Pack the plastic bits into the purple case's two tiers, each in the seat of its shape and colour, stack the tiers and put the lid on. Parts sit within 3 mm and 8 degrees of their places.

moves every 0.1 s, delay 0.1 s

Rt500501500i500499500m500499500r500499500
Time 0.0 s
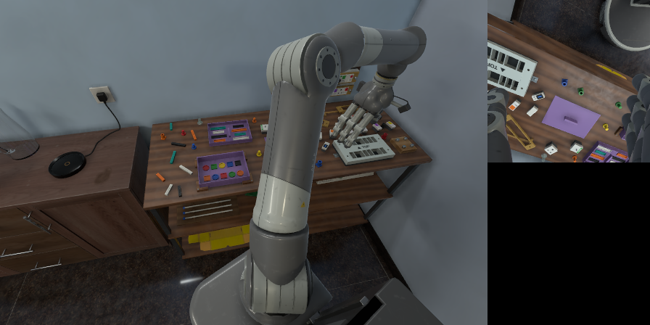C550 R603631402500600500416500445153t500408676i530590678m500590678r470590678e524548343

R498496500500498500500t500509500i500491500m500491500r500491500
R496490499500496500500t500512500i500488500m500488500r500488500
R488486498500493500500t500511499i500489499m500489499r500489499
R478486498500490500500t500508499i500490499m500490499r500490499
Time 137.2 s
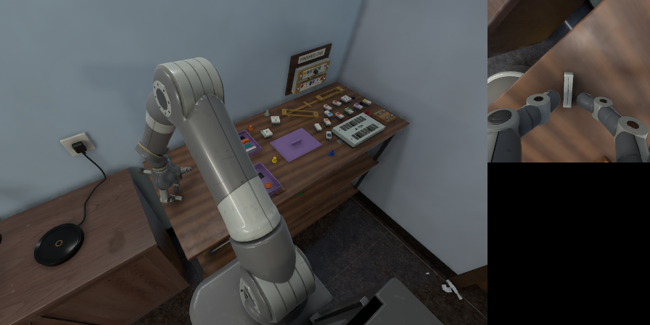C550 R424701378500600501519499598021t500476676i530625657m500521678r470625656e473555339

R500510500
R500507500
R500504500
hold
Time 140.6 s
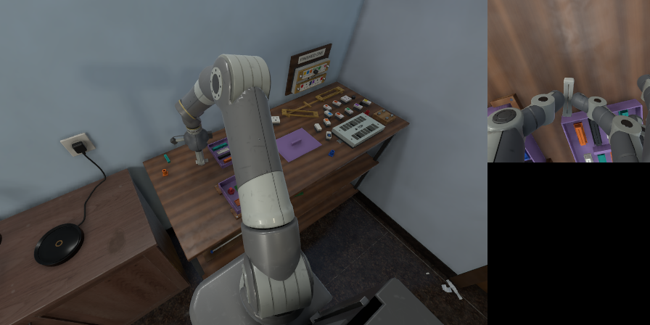C550 R454688421500600501474499596008t500483676i530596676m500513678r470596676e500561355

R529502542501489500500
R528505541501489500500
R525508537501490500500
R521511531501491500500
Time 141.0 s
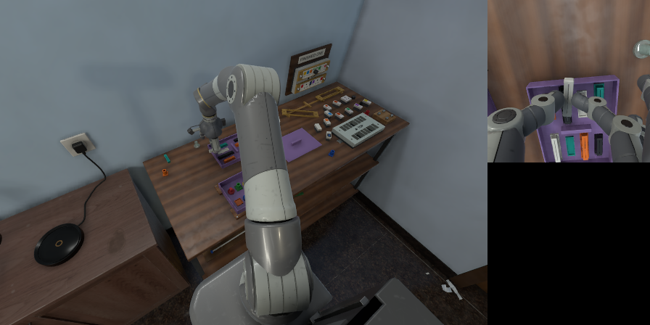C550 R467689439499600501458499591008t500483676i530596676m500513678r470595676e505572362

R513514520500493500500
R508514511500495500500
R503509505
hold
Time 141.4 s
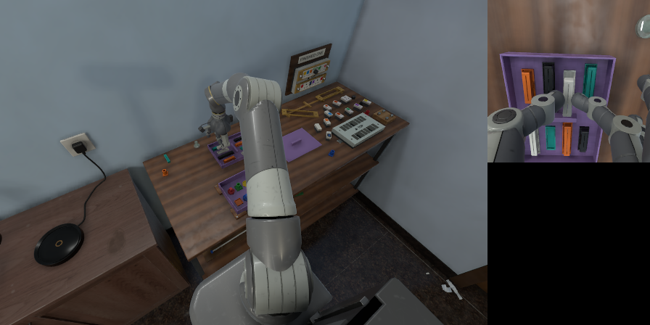C550 R473695446499600500449499586008t500483676i530596676m500513678r470595676e507579366

hold
R500500500501500500500
R500500500
hold
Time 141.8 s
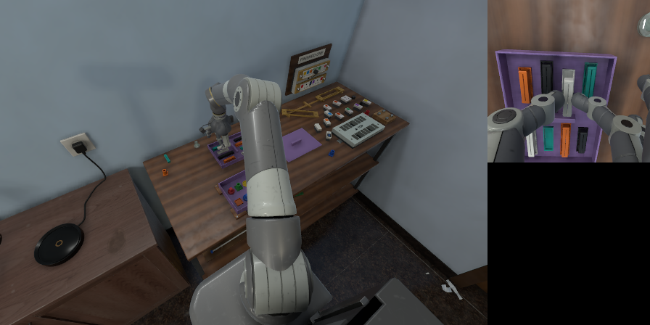C550 R472695447499600502449498586008t500483676i530596676m500513678r470595676e507578366

hold
hold
R500505500500499500500
R500510500499499501500
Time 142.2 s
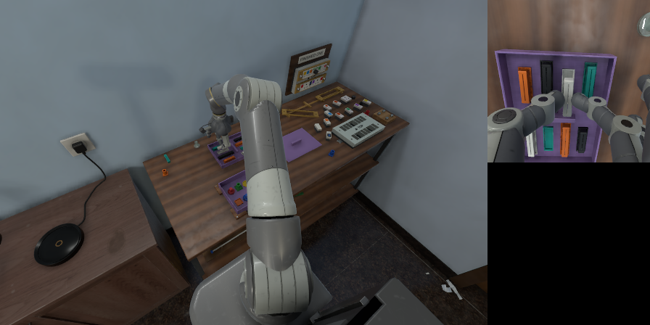C550 R472696447499600502449498586008t500483676i530596676m500513678r470595676e507579366

R499513500
R500513500
R500509499
R500506499
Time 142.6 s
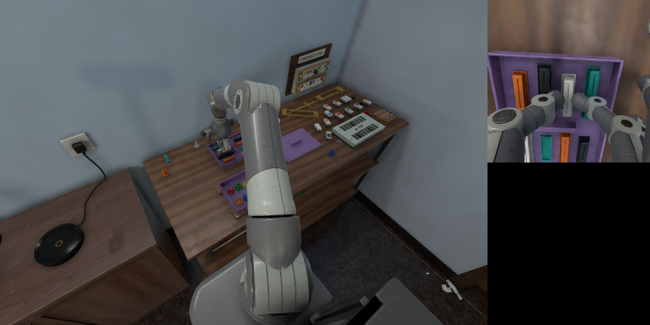C550 R472701447498600501449498586008t500483676i530596676m500513678r470595676e507582367

hold
R500502500
hold
hold
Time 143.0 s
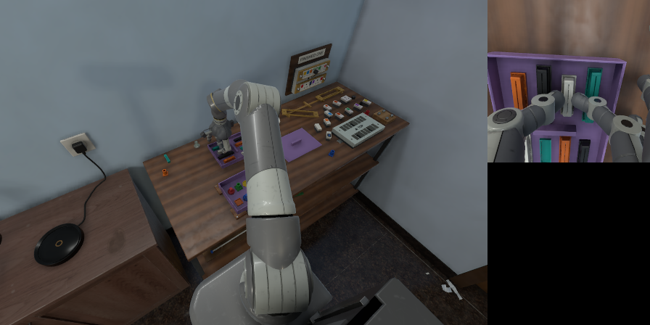C550 R472702447498600501449498586008t500483676i530596676m500514678r470595676e507583368

hold
Rt500505498i500499500m500493497
Rt500499500i500499500m500499500
Rt500498500i500501500m500501500
Rt500497500i500501500m500502500
Rt500496500m500503500
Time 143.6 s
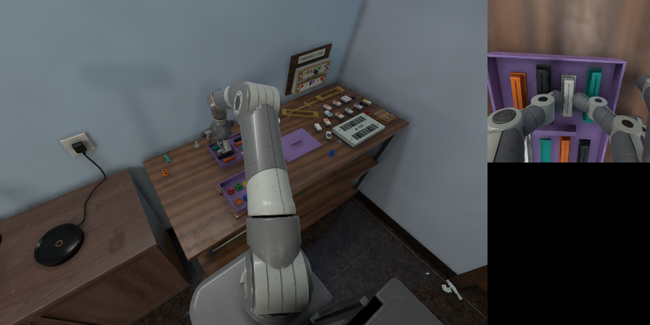C550 R472702447498600501449498586010t500482676i530596676m500515678r470595676e507583368

hold
Rt500496501m500503500
Rt500495501m500504500
hold
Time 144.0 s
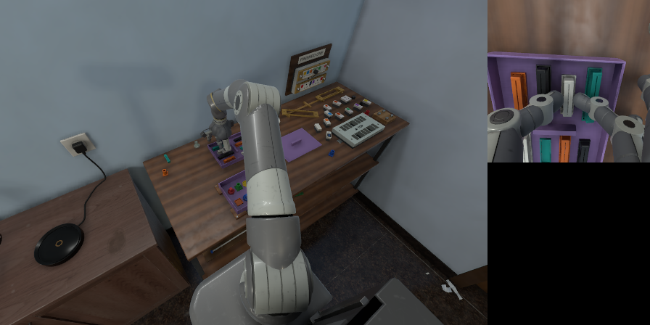C550 R472702447498600501449498586012t500481675i530596676m500516677r470595676e507583368

R500501500t500495501
R500500500t500494501m500504501
R500499499
R500497499t500495501
